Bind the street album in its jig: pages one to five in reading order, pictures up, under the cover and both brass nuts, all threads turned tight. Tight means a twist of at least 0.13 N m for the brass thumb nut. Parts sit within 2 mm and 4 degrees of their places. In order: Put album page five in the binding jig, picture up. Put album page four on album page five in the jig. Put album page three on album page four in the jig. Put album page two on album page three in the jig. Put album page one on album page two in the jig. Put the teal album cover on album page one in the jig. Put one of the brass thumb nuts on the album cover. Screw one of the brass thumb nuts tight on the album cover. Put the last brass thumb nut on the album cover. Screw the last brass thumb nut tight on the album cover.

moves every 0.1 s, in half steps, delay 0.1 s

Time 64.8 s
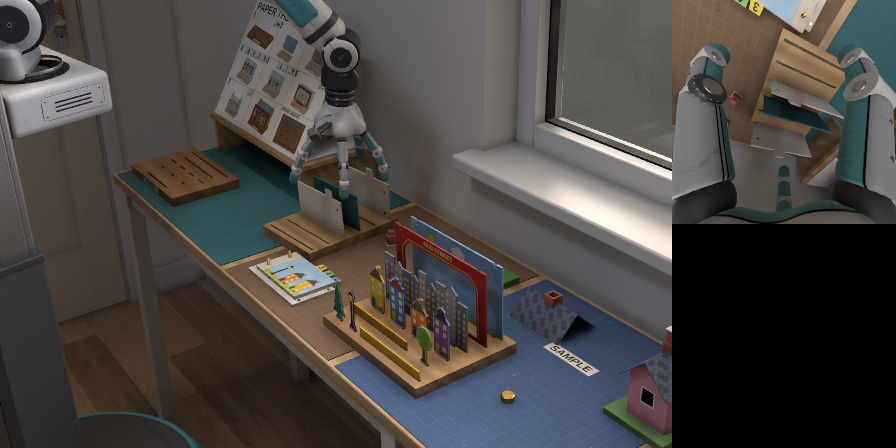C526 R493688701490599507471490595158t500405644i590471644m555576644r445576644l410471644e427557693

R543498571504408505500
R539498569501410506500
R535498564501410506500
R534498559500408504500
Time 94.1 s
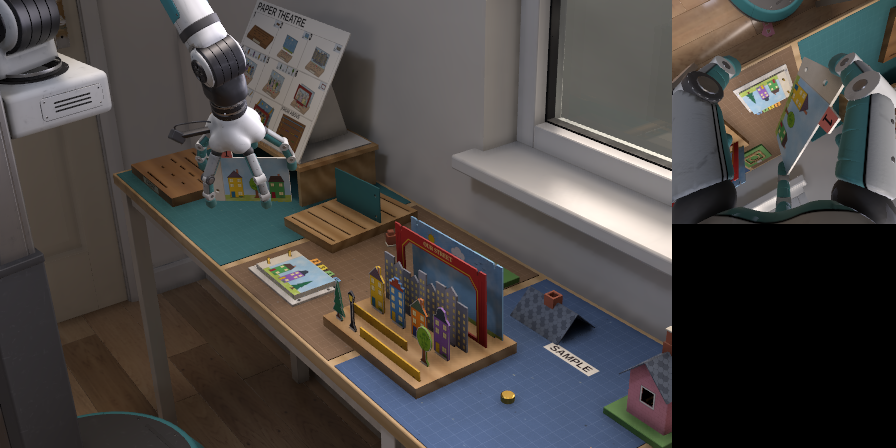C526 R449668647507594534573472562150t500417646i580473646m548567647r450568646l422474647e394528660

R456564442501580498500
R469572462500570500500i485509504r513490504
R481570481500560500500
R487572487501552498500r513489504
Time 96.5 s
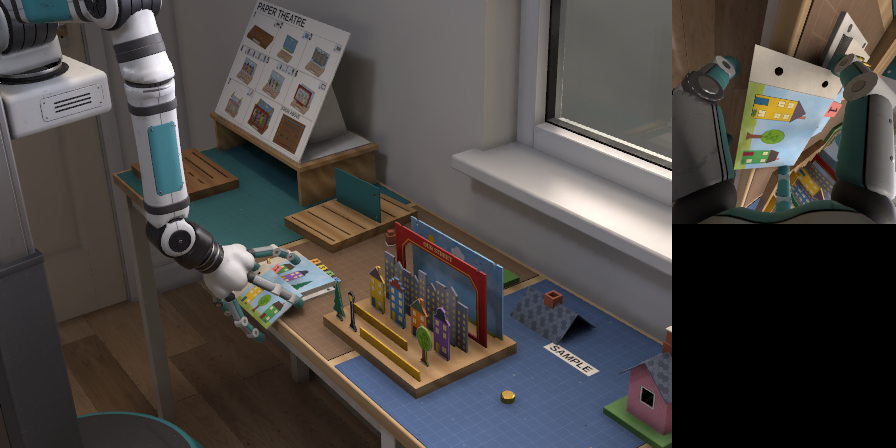C526 R456727643555576535583447484150t500417646i580474646m548567647r450568646l422474647e413579627

R506472506475500541500i479512503r518484503
R504476505478500536500
R504476505480500532500
R506480506484500525500
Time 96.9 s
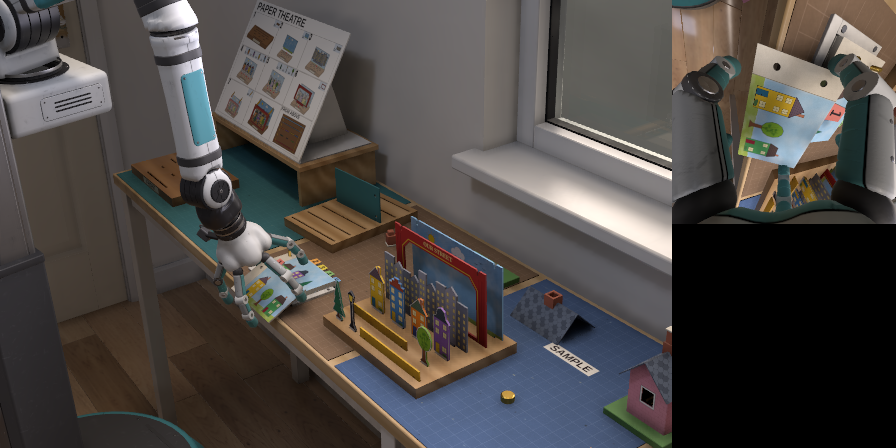C526 R457722643530593520595471491150t500417646i580474646m548567647r450568646l422474647e418565641

R507484504487500518500
R505488503490502513500i478513504
R504490505494502510500r519483504
R501492506495500508500
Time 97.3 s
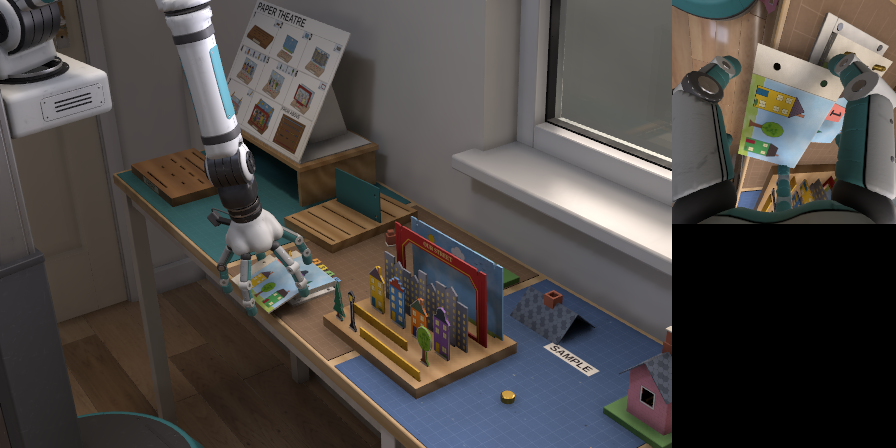C526 R458719644517598511598484493150t500417646i580474646m548567647r450568646l422474647e421560651

R501492503495500508500
R502492504495500508500i477513504
R502492504495500508500
R502490504496500507500r520483504
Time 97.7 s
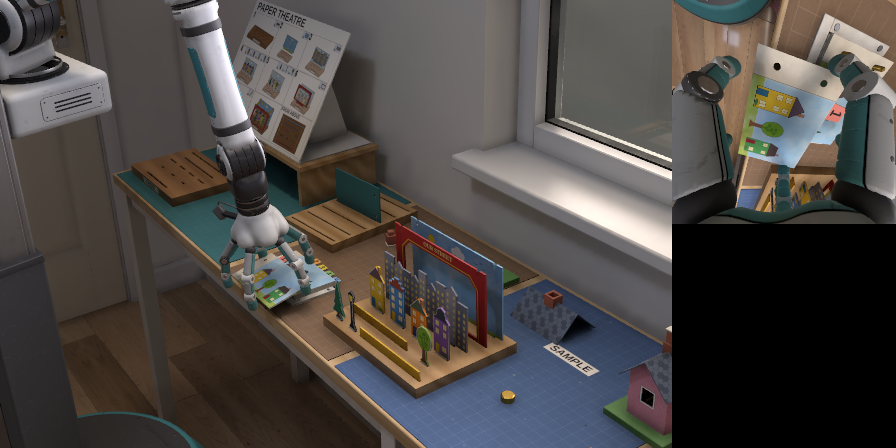C526 R459718644510599507599490494150t500417646i580474646m548567647r450568646l422474647e422559654

R502490504495500508500
R507492511494500510500i477514504r520482504
R512492522493500512500i476514504
R515492526492500514500
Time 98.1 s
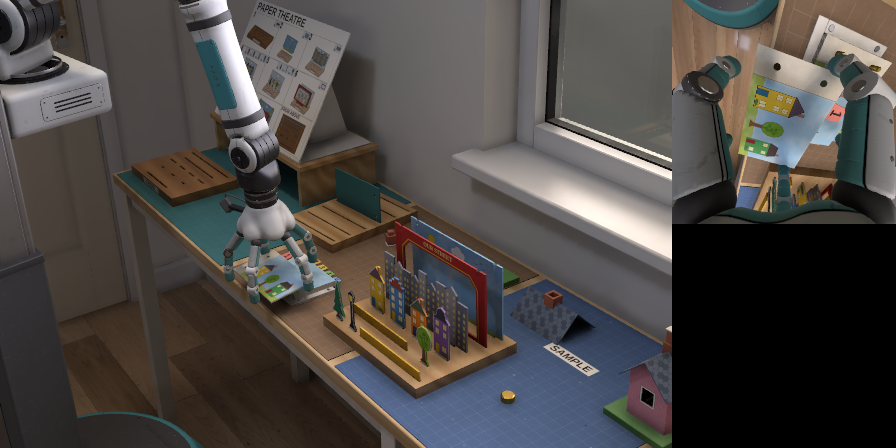C526 R460716647503600502600497494150t500417646i580474646m548567647r450568646l422474647e423559659

R516494527490500515500r521482504
R527498540490500513500r521481504
R534500555491502511500
R529506549494502510500
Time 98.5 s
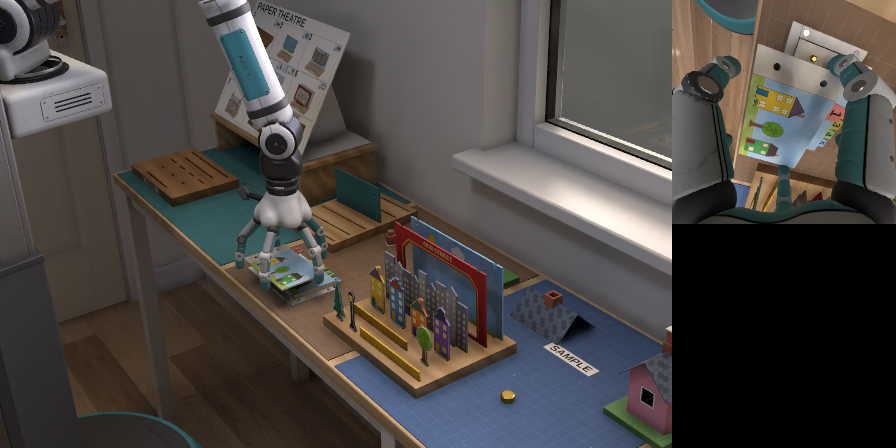C526 R466716655493600495600507494150t500417646i580474646m548567647r450568646l422474647e428561668

R518510532496500507500i475514504
R507508516r522481504
Rr522480504
hold
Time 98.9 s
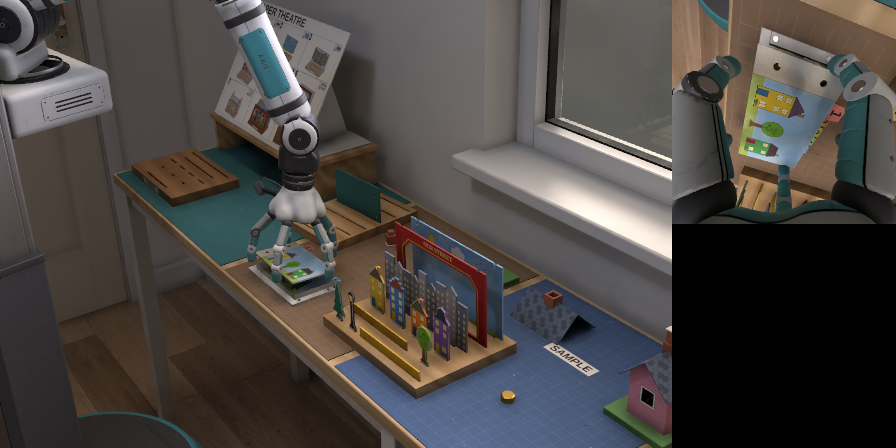C526 R469718660490599493599510493150t500417646i580474646m548567647r451568646l422474647e430564672

Ri474515504
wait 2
R497496501
Rr523480503
Ri473515503r523479503
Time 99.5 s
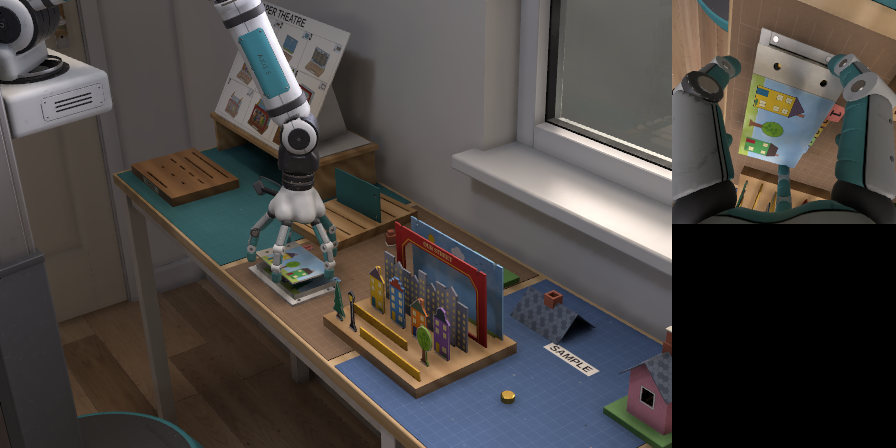C526 R469717660490599493599510493150t500417646i580474646m548567647r451568646l422474647e430564672

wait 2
R497500501501500498500i473516503
R497504501502500497500
R497504501505500496500i472516503
R498504499505500496500r524479503
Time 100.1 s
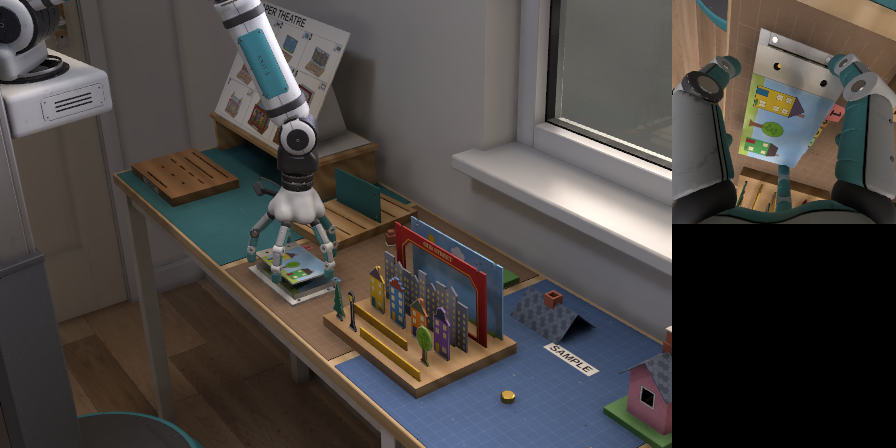C526 R469718660491599494599508493150t500418646i580474646m548567647r451568646l422474647e430564671

R498506499502500497500r524478503
R497506501
R499506502
R497508501i471516503
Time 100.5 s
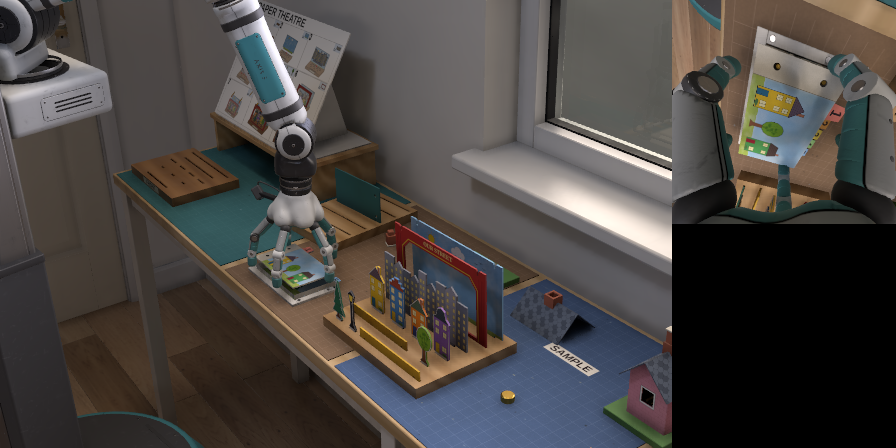C526 R469720660493600496600507494150t500418646i580474646m548567647r451568646l422474647e430566671

R496510500501500498500
R497510498502500497500t500498500i473516504m501502500r524479504l498500500
R497506498t500496500i475516505m503503500r522481505l496499500
R496500500t500498501i473516505m501501500r523480505l498500500
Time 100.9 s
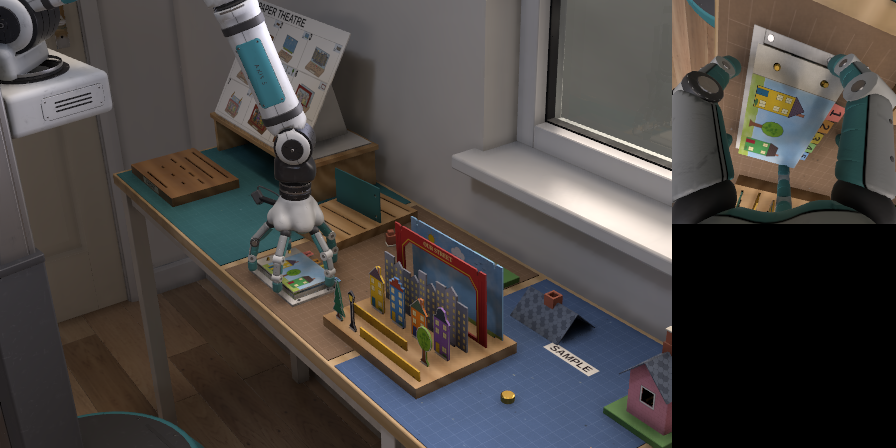C526 R469722660494600497600506494150t500417646i580474646m549567647r451568646l421474647e431567670

Rt500497500i477515506m502503500r521483506l497499500
R496498500t500499500i475515505m500501500r522482505l499500500
Rt500496500i479513506m502503500r520484506l497499500
R496498500t500494498i484511505m504505498r516488505l494498498
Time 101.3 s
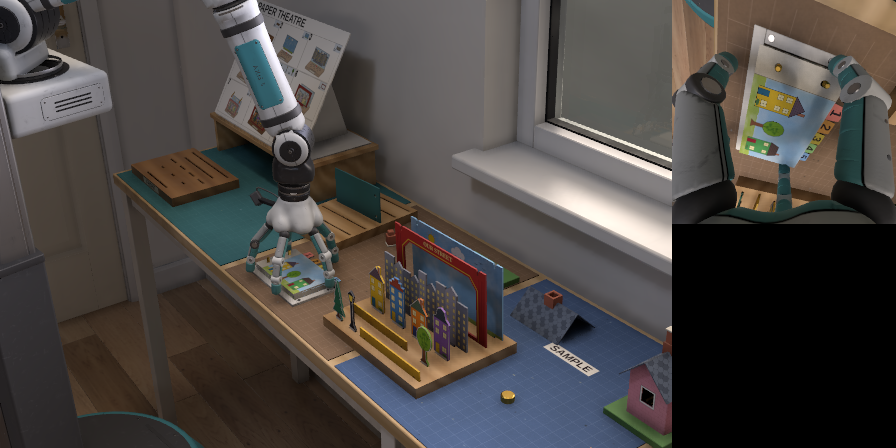C526 R469722660494600497600505494157t500413646i580475648m551571647r451569647l417473647e431567670

Rt500494498i486510505r515489505
Ri487509504r513490504
Ri488507503r512491504
Ri490506503r511492504
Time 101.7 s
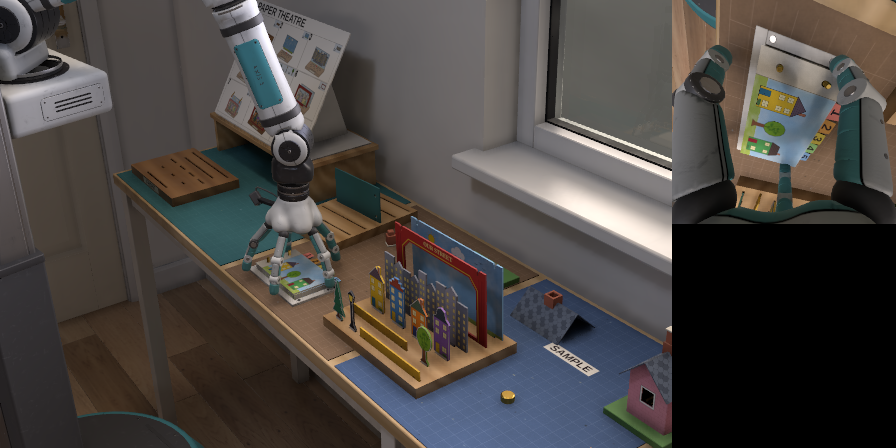C526 R468722660494600497600505494158t500407645i582476649m555575645r451570648l412471645e431567670

Ri491505502r509493503
Ri493504502r508493503
Ri494503502r507494503
Ri495503501r505495502
Ri497502501r504496501
Ri498501501r503497501
Ri499500500r502498500
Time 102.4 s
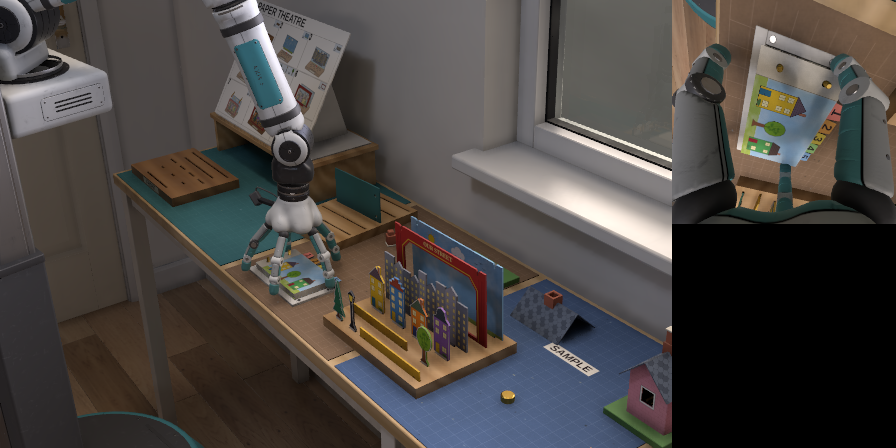C526 R468722660494600497600505494158t500406644i583475648m555575645r451571648l411471645e431567670

Ri499500500r500499500
Ri501499499r499500499
Ri502499499r498501499
Ri502498499r498501499
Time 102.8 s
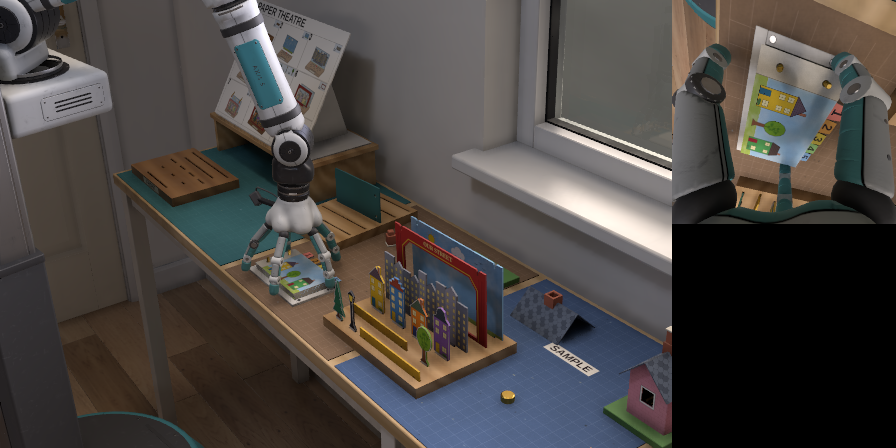C526 R468722660494600497600506494158t500406644i584474647m555575645r450571647l411471645e431567670

Ri504498498r496503498
Ri504498498r496504498
hold
hold
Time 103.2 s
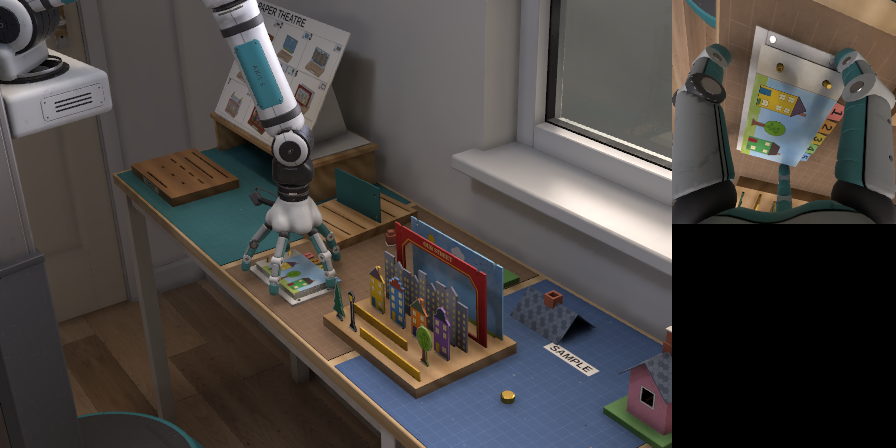C526 R468722660494600497600506494158t500406644i587472645m555575645r447574646l411471645e431567670

hold
hold
R498480499
R497460498502500497500
R496440500504500493500
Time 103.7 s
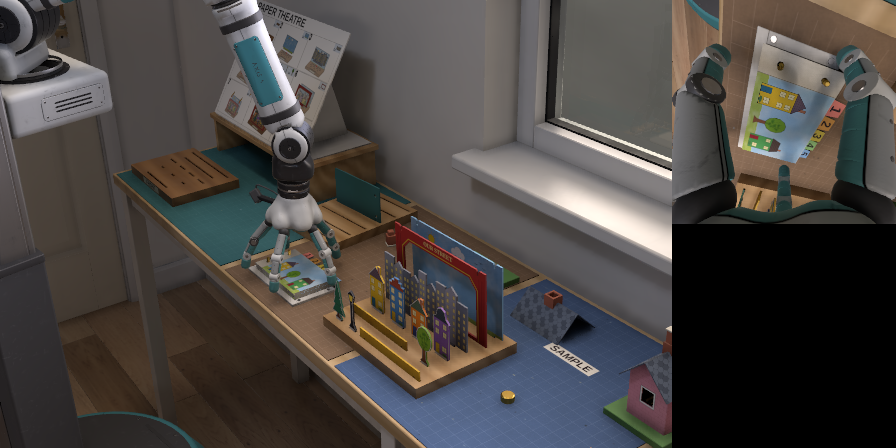C526 R468718660495600497600505494158t500406644i588472645m555575645r446575645l411471645e429563670

R496430500504500490500
R496452500503500492500
hold
R498498499
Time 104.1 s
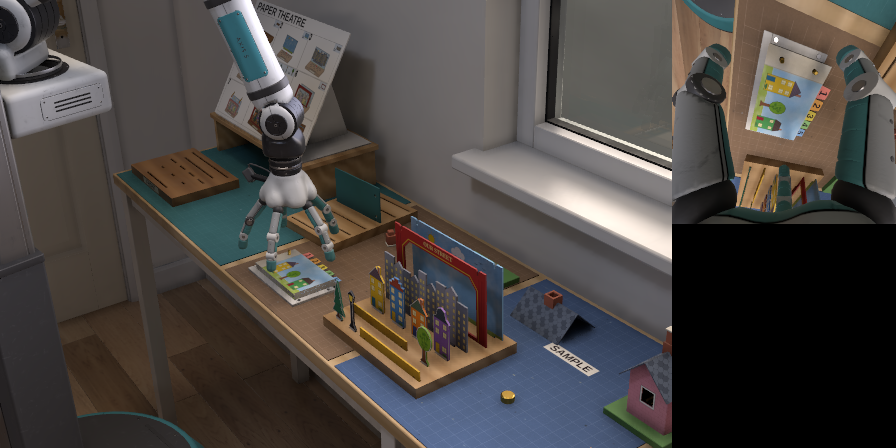C526 R468709660500600499600500494158t500406644i588472645m555575645r446575645l411471645e424555670

hold
hold
hold
R507466516501476498500
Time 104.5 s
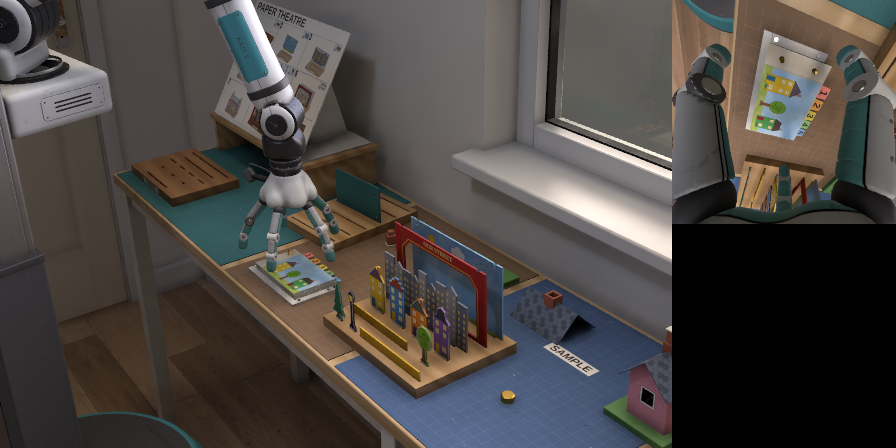C526 R468709659500600499600500494158t500406644i588472645m555575645r446575645l411471645e424554669

R517430534504450498500
R522408544505430496500
R525408551505416496500i501499500r499501500l499500500
R529440556507410497500
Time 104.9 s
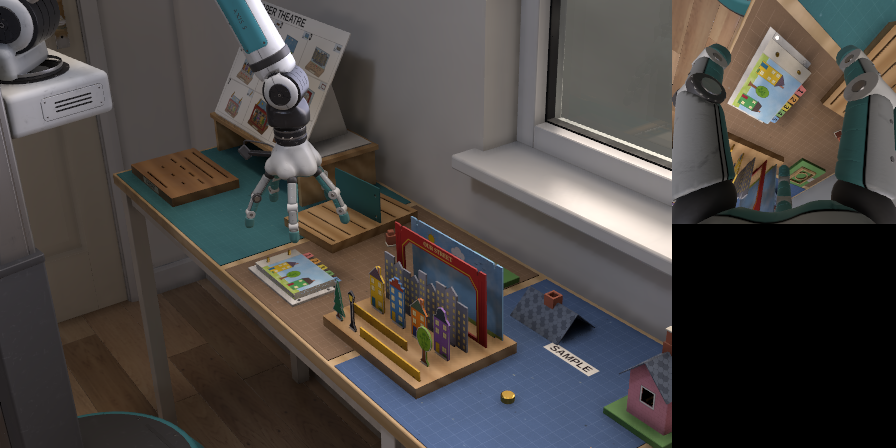C526 R473694667502600502594497535158t500406644i589472645m555575645r446575645l411471645e419546674

R533478561508408498500
R536498563509406501500
R539500567509406501500
R539500569509408501500
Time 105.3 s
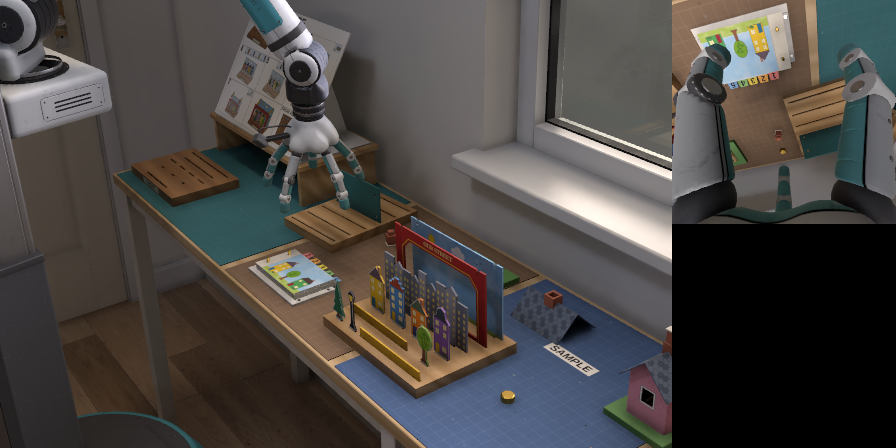C526 R481689683497600509540492591158t500406644i590471645m555575645r445576645l410471645e420546681

R540498572508408503500
R540498572507408504500t500499499i501500499m501502499r499501499l499499499
R540498572507410504500
R538498571505410503500m501501499
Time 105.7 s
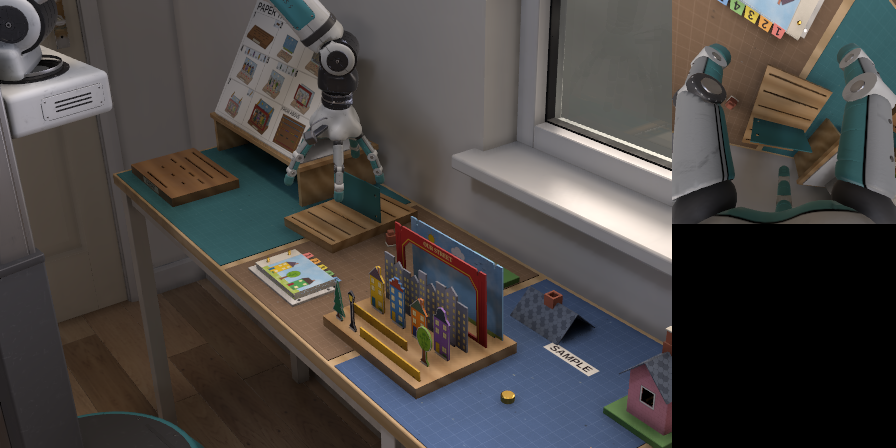C526 R491689699487599509472487595158t500406644i590471644m556577644r444577644l410471644e426555690

R536498570504408505500t500499500
R536500567503408507500
R533500563502408508500
R529498559500408507500
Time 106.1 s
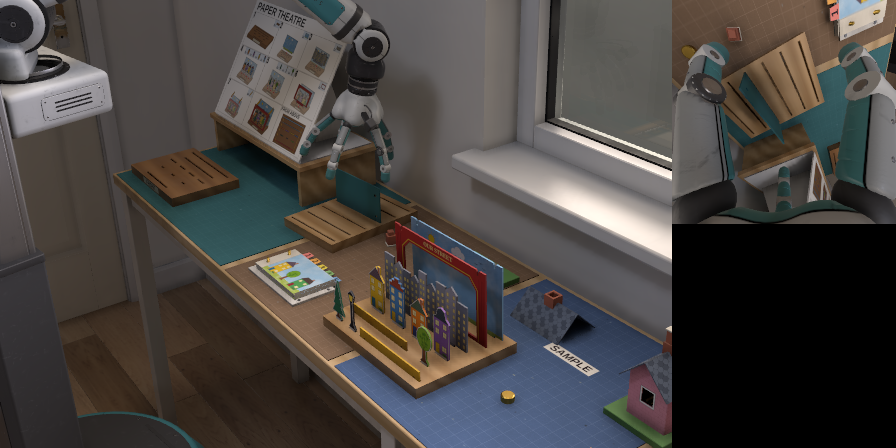C526 R499689714478598499417482553158t500405644i590471644m556577644r444577644l409470644e431567700

R527498555500412504500
R522498547498430503500
R519498538498450503500
R511498521499472502500
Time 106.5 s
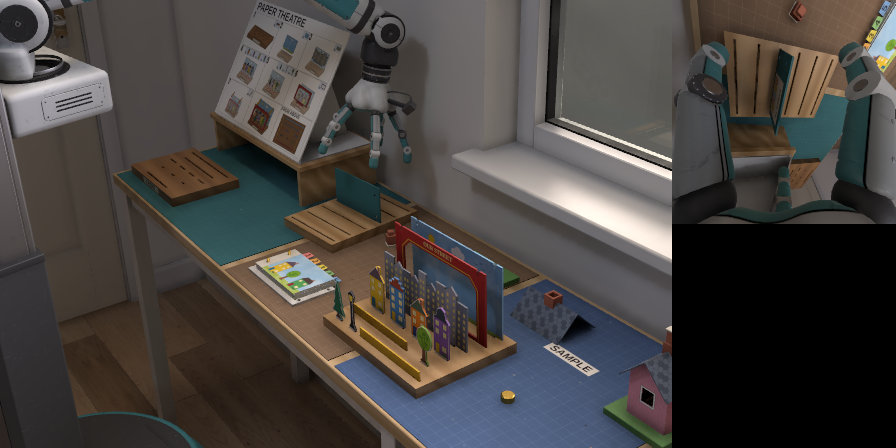C526 R504689724479597485402479503158t500405644i590471644m556577644r444577644l409470644e433577709

hold
hold
hold
R498522499
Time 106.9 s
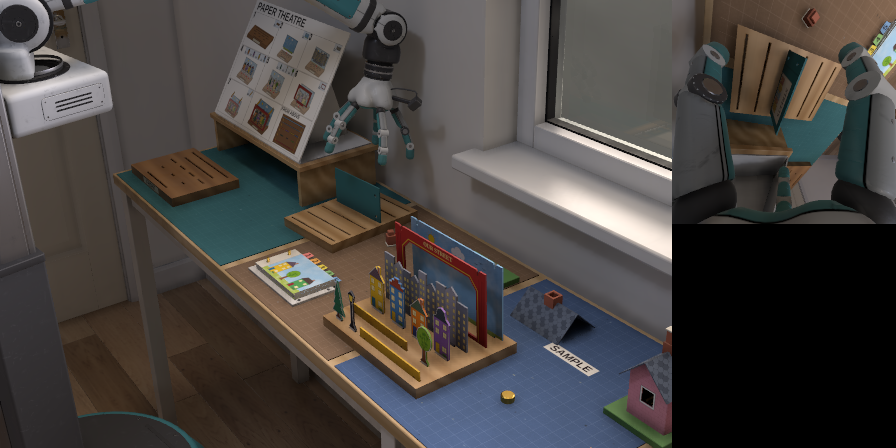C526 R505689725479596484402479499158t500405644i590471644m556577644r444577644l409470644e433578710

R500546500
R497556501
R499550502
R498548499
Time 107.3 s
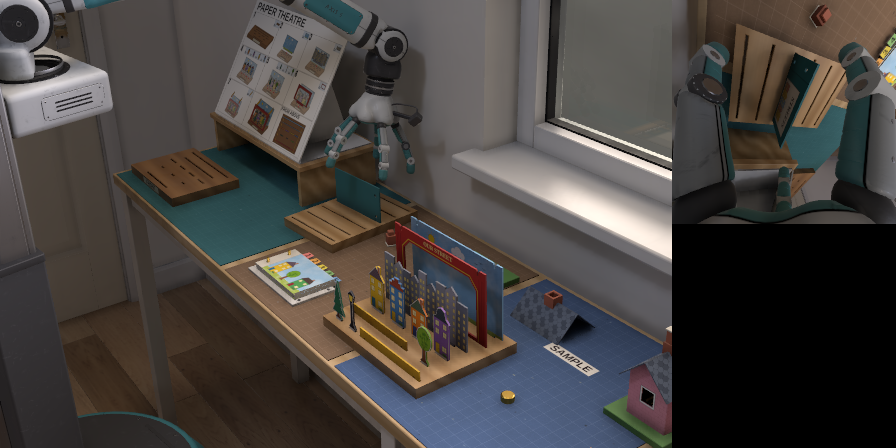C526 R505700725479596484402478499158t500405644i590471644m556577644r444577644l409470644e434586710

R498544499t500502501i499500501m499499501r502497501l502501501
R498534499i498501501r503496502l503501502
R498522499t500506502i493502503m495494503r506492504l508503503
R498510499t500501501i498501501m499499501r500500501l501501501
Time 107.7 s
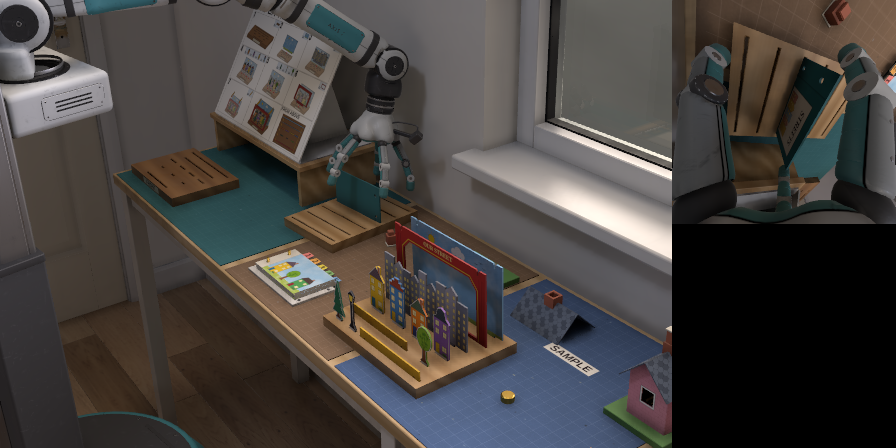C526 R505708725479596484402479499158t500407645i588471645m555575645r447573646l413472645e435593711

Rt500502501i495501502m497496502r502498501l505502502
Rt500499500i502499500m501502500r498503499l498499499
Ri496501501m500500501r501499500l503501500
Rt500503501i494502501m498498501r503496500l505501500
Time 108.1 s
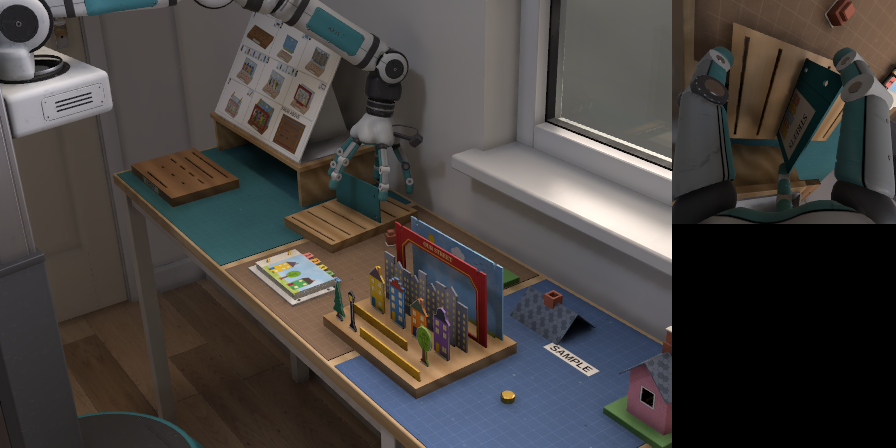C526 R505708725479597484402479499158t500408646i586472646m554574646r447573646l415472646e435593711

Rt500506501i496501501m496494501r503496501l506502501
Ri499501500r500499500l504501500
Rt500505500i501500500m498497499r499501500
Rt500503500m499498499
Rt500500501i496501501m499498501r503496502l503501501
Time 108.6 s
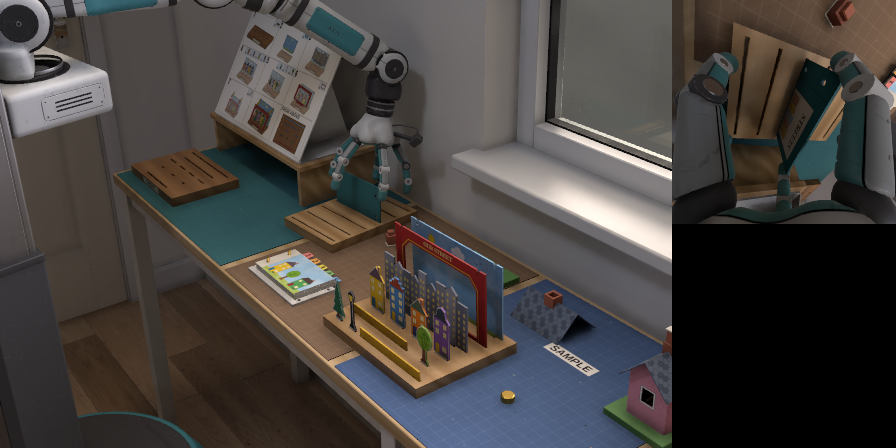C526 R505708725479597484402479499155t500416647i583473646m549568647r448572646l421474646e435593711

Rt500503502i490503503m496494503r507491503l508503502
Rl508503503
Rt500504500i491504502m496495501r507492502l507502501
Rt500502500
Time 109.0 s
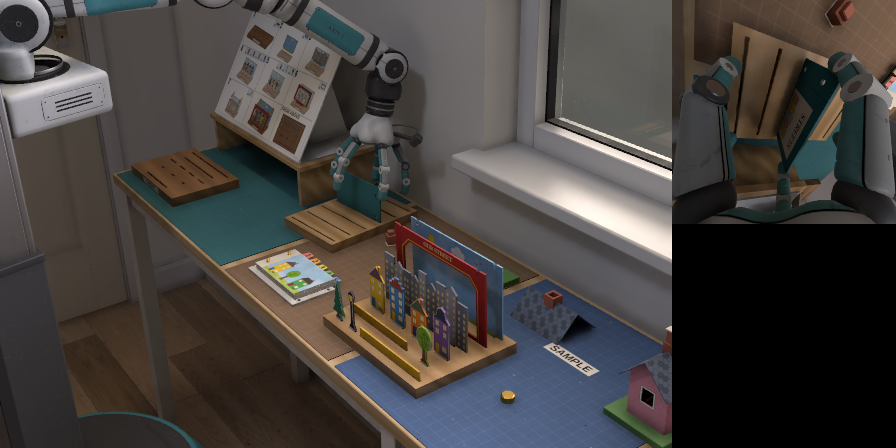C526 R505708725479597484402479499147t500418648i581472647m546563649r449568647l428477649e435593711

Rt500501500
R498496499
R498490499t500497498i498502500m504506498r503499500l490497498
R497484501i498503500
R496486500r504498500
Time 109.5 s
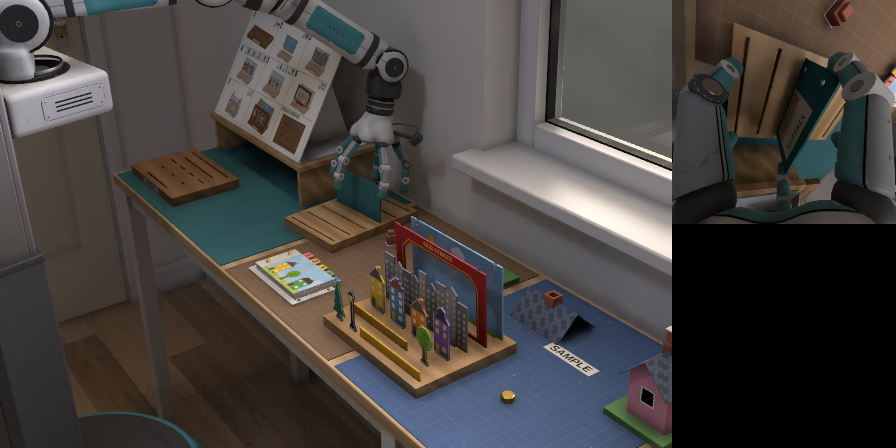C526 R505707725479597484402479499148t500418647i581472646m546563648r449569646l426476648e435593711

Ri497504501
R498498499i496503501r505496501l499500500
Ri495503501
hold
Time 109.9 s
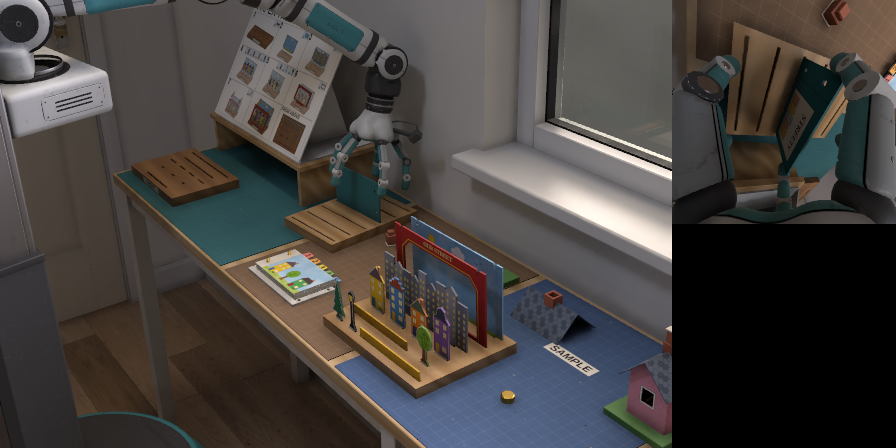C526 R505706725479597484402479499151t500417646i582474646m548566647r450569645l421474647e435591711

R498492499i494503502r505495502
R498478499i493504502
R498458499r506495503
R498432499r506494503
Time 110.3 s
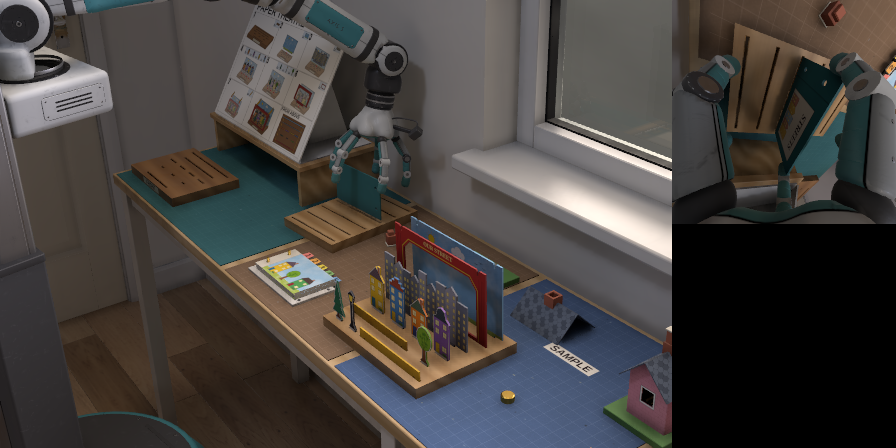C526 R505702725479597484402479499151t500417646i581474645m548566647r450569645l421475647e435588710

R498410499i492504503r507494503
R497402501r507493503
R496402500i491505503
R498402499
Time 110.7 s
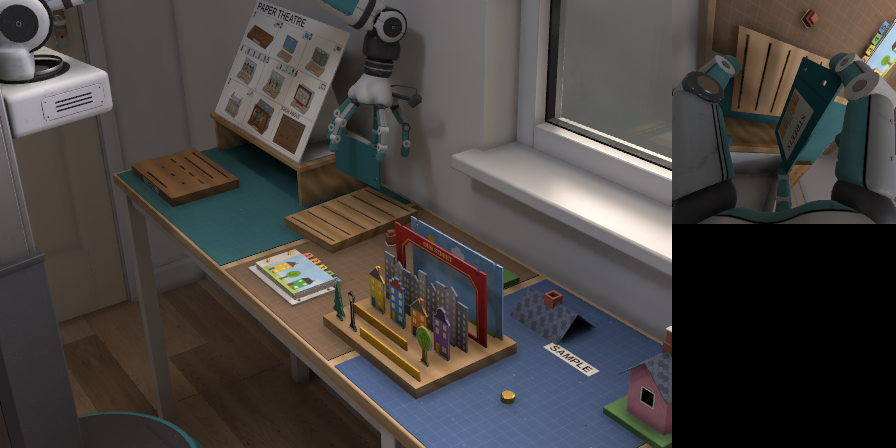C526 R505684725479597485402479499151t500417646i581473646m548567647r450569646l421475647e432576710

R491410487500510500500i490505503r508493502
R468434457499542502500r508492502
R447460427500572504500r509492502
R437482409500582504500i489506503
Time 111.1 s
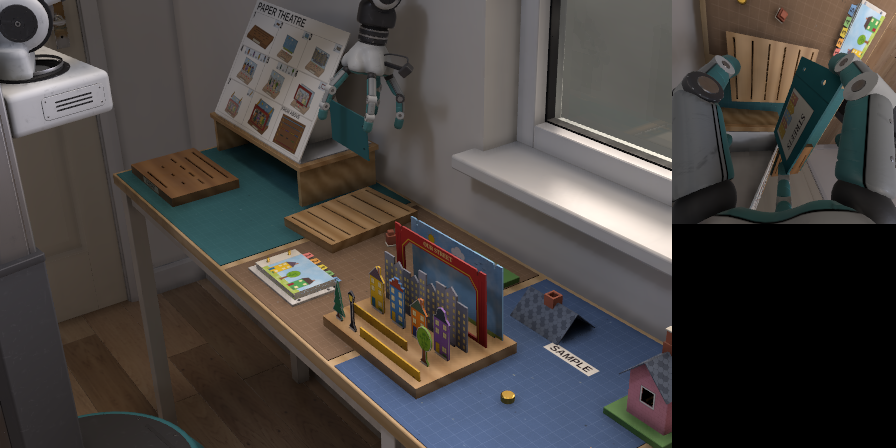C526 R499667717475596491407478528151t500417646i581473646m548567647r450568646l421475647e427558703

R435494405500582504500
R435498405500582504500r509492503
R432498405500582504500i488507503
R432498405501582503500r510491503
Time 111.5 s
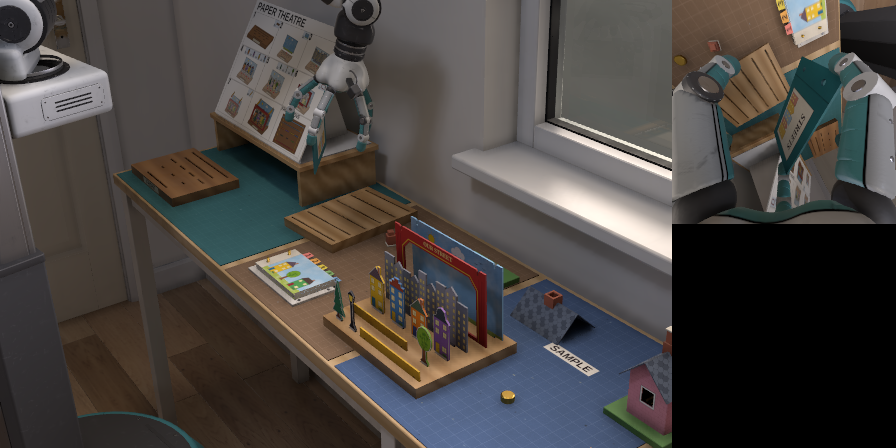C526 R484667696472596509442476578151t500417646i581473646m548567647r450568646l421475647e420546688

R432498405501582503500i488507503
R432498405502582504500i487507503
R431498407502582504500i487508503r511490503
R431496407502582504500
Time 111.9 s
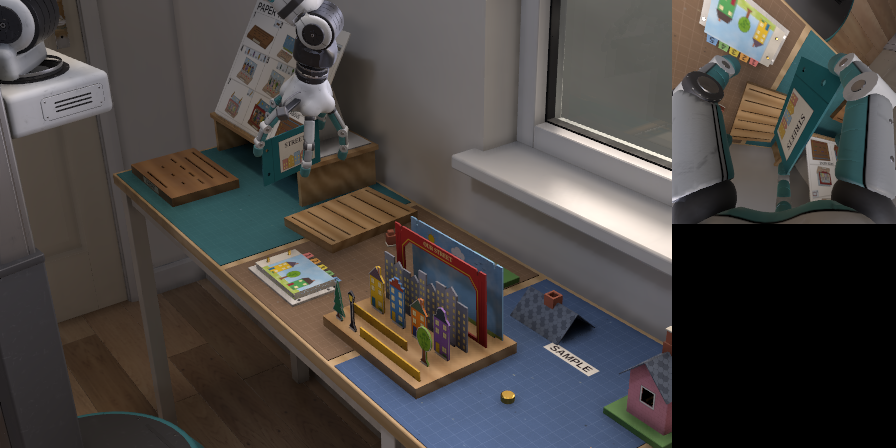C526 R470667676482595526501474597151t500417646i580473646m548567647r450568646l421475647e410536674

R430496409502580501500
R428498408502580501500i487508503r512490504
R430500409502582501500i486508503
R431506410502582501500i486509503r512489504
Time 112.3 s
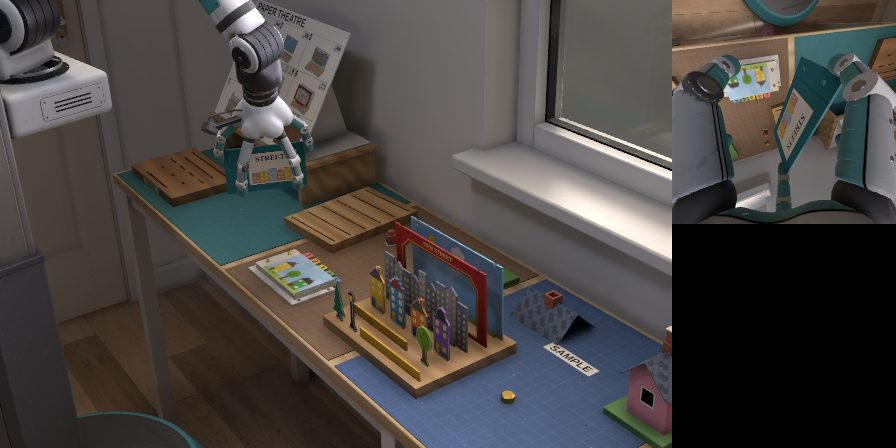C526 R455667655500594534558472576151t500417646i580473646m548567647r450569646l421475647e397529663

R434518414503580499500r513488503
R440542422503580499500i486509503
R449564438503578499500
R468572461500568500500i485509503r514488503
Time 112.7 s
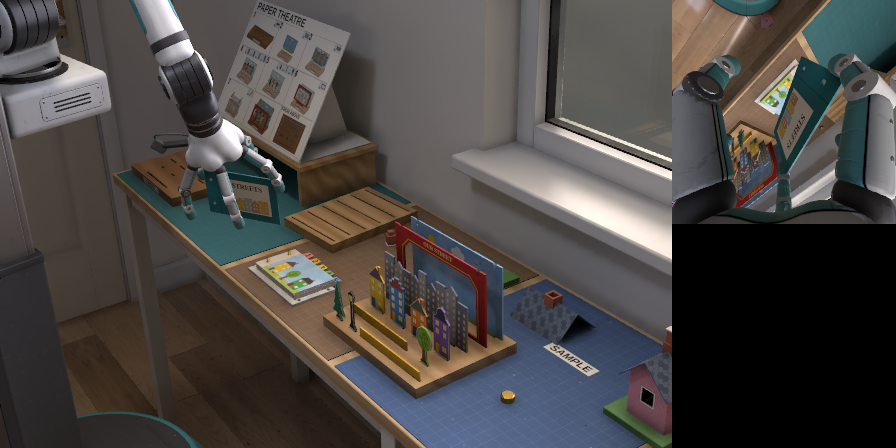C526 R444674639519593531589470534151t500417646i580474646m548567647r450568646l421475647e391528655

R481572478500560500500
R483578485500550500500
R485594483498530499500i484510503r514487503
R488600485498512499500
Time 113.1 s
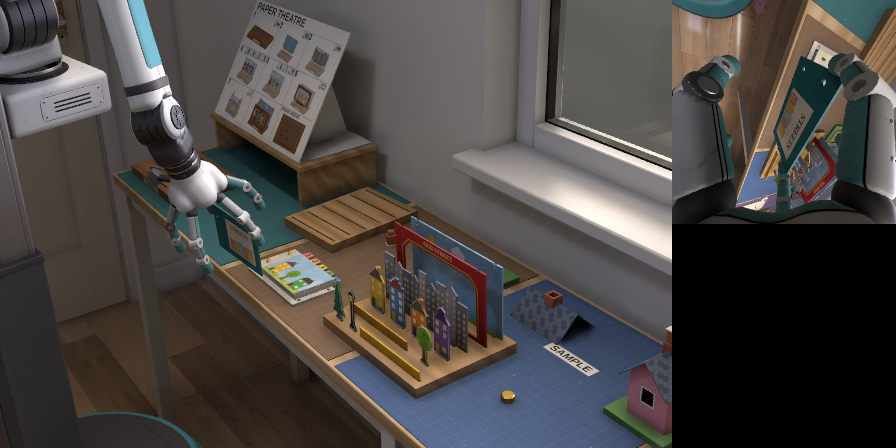C526 R439694633531593521595470492150t500417646i580474646m548567647r450568646l421475647e397539642

R495594492500504500500
R502582501i483510503r515487503
R506574506
R511560512
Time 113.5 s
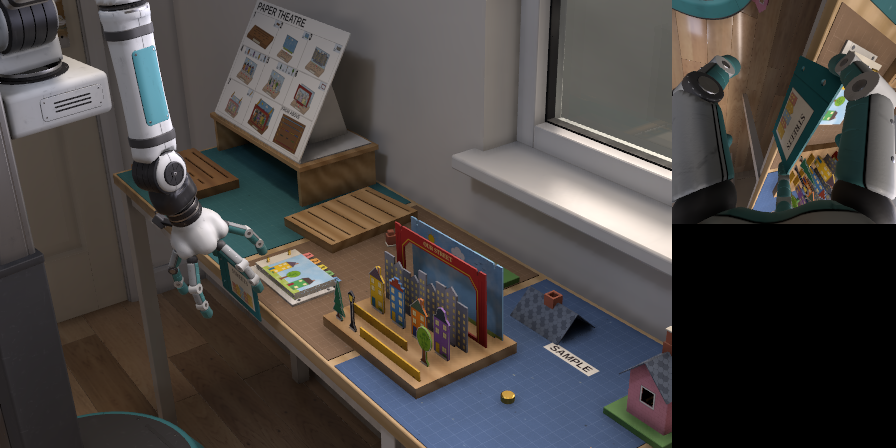C526 R439714632531593521595470491150t500417646i580474646m548567647r450568646l421475647e405556633

R524532518i482511504
R533508523499500497500r516486504
R535500524501500494500
R533504523506500490500
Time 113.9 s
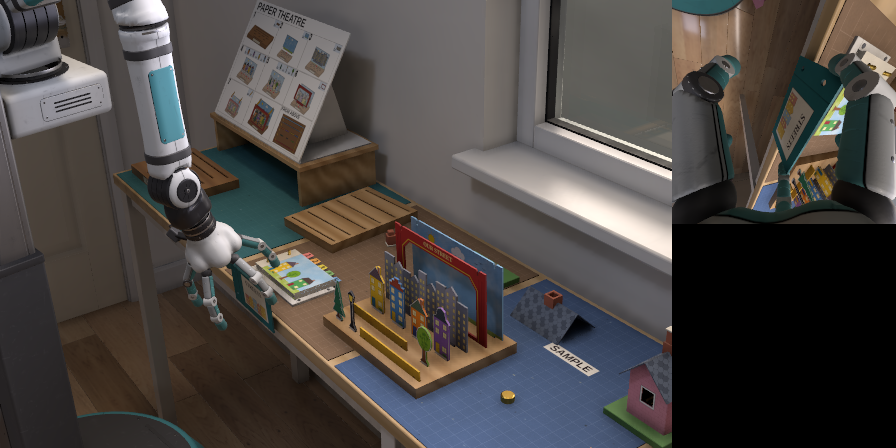C526 R446718636533592521594468491150t500417646i580474646m548567647r450568646l421475647e411561635

R528512520510500485500i481511504
R524516518513500480500
R521520515516500475500i481512504r517486504
R520524513518500471500
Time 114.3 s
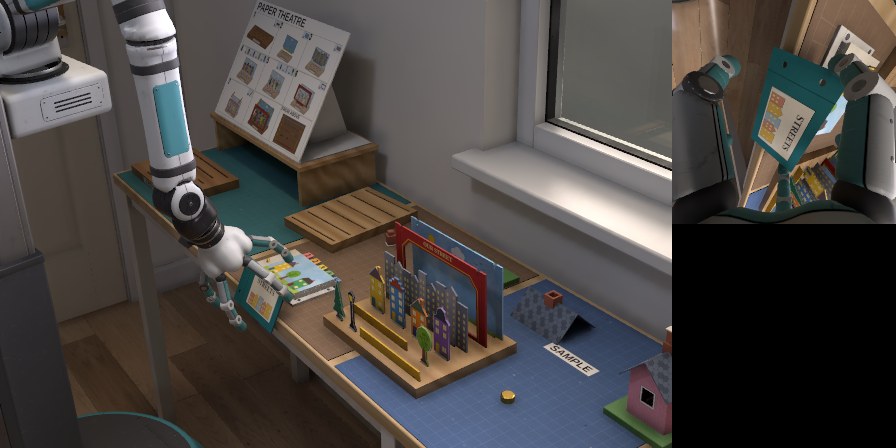C526 R452722640546584529589456487150t500417646i580474646m548567647r450568646l421475647e413569632

R518528513519500469500i480512504
R514524511516502475500r517485504
R507514507506502490500
R504502505493500507500
